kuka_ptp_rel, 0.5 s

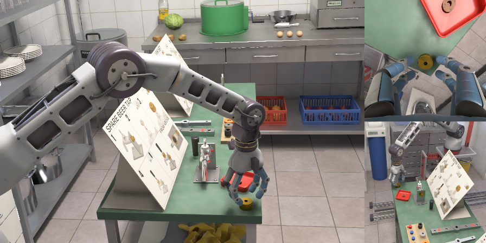R joints 58 54 71 0 56 0, 630 -587 44, 0 1 -100, 53 -85 -1, 45, tips 18 -31 146, 18 30 146, -18 30 146, -18 -30 146. Torso joints 463. Camera -429 -574 754, 90 13 -41, 11 -99 -7

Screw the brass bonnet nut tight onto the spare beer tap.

PTP_REL {A1 0.00, A2 1.82, A3 0.11, A4 0.00, A5 -1.92, A6 0.00}
